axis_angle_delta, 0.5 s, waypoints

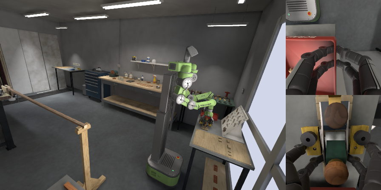R 371 123 40, -1 2 -100, -100 -1 1, 115, tips 18 -61 145, 18 70 146, -18 34 146, -18 -27 146. L 340 415 57, 0 0 -100, 6 100 0, 0, tips 18 10 144, 18 -2 143, -18 0 143, -18 12 144. Base. Camera 301 -1441 766, -44 84 -32, 87 49 8

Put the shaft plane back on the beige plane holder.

right position: 0.1 0.0 -0.2; rotation: -0.11 0.11 -0.99 0.5; gripper: 10.0; thumb: 0.0 4.4 -0.3; index: 0.1 -6.6 -0.4; middle: 0.0 -5.2 -2.6; ring: 0.1 4.4 -2.4
left position: 0.0 -0.1 -1.4; rotation: -0.63 -0.78 0.00 0.3; thumb: 0.0 -2.4 -1.3; index: 0.0 3.7 -3.1; middle: -0.1 3.7 -3.4; ring: 0.1 -3.9 -2.7
base: 0.0 0.0 0.0
